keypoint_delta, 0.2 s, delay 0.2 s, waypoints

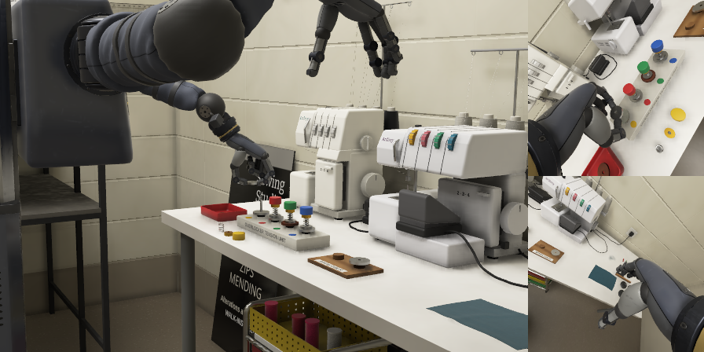R 124 -4 1038, 0 100 0, 91 0 42, 96, tips 15 -12 123, 21 106 124, 4 106 125, -13 107 122, -28 104 102. L -27 284 1709, 0 100 -1, -100 0 -2, 11, tips 18 -29 107, 18 -64 108, 7 -45 62, -10 -42 56, -22 -42 51. Base. Camera 1134, 0 15 99, 100 -1 0

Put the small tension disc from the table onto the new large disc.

R500500500 L521525522511500501489500504t501492497i501509496m500500500r500501501l501501501 B500500500
